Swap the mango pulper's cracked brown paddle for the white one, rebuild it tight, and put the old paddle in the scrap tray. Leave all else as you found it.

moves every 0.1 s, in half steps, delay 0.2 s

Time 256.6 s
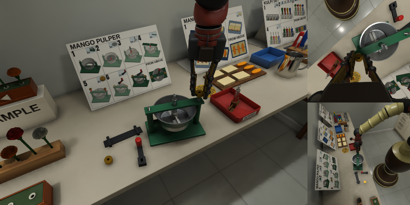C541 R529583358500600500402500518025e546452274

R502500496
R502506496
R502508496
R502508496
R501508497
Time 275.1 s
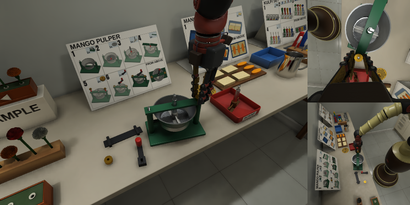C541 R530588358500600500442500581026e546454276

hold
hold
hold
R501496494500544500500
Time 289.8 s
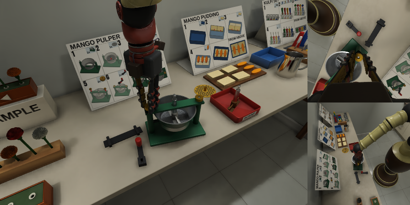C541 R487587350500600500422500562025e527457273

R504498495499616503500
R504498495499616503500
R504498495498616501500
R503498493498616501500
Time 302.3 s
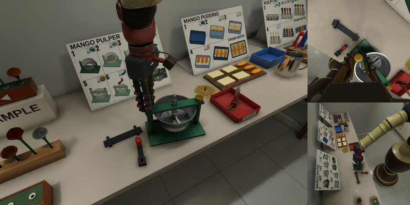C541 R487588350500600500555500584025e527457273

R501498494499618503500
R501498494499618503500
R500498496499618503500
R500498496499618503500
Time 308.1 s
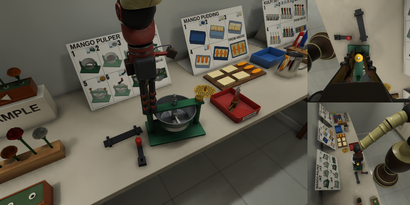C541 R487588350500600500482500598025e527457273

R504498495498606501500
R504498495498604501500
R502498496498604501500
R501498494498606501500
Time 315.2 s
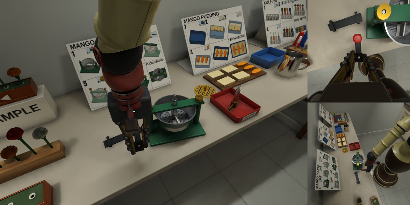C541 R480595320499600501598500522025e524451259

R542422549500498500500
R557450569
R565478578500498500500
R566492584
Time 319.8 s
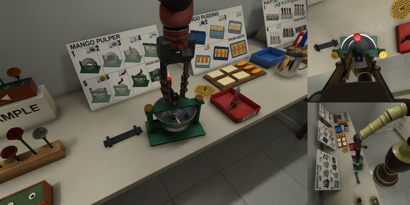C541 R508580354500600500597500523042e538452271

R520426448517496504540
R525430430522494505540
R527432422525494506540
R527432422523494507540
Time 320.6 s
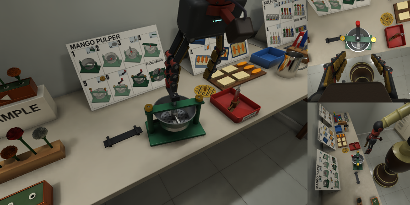C541 R516552331491596526595500530086e553434227

R508484486
R504494495500500500500
hold
hold
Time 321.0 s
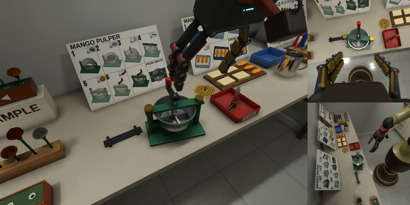C541 R519545324488593534594500533100e557433213

hold
hold
hold
R503496498
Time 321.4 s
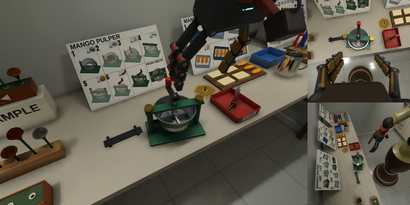C541 R519545324489594533594500533100e557433213

hold
hold
hold
hold
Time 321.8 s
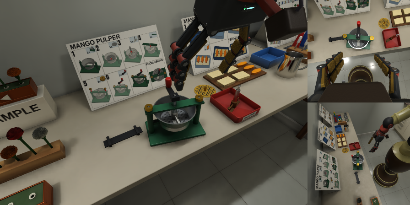C541 R519545324489594533594500533100e557433212

hold
hold
hold
hold
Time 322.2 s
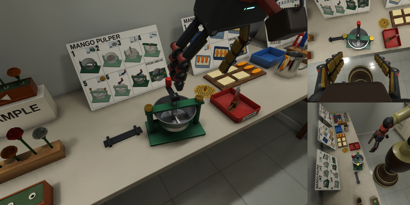C541 R519545324489594533594500533100e557433212

done
